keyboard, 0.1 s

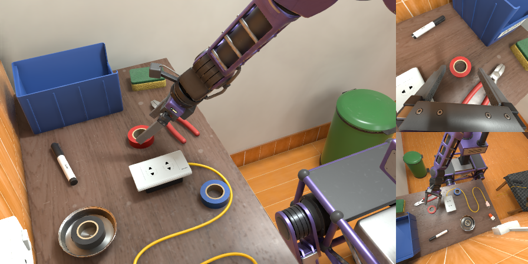R -123 647 684, -61 77 15, 26 1 97, 80. Camera 1414, -1 70 71, 100 1 0

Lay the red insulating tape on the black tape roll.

> a3 f5
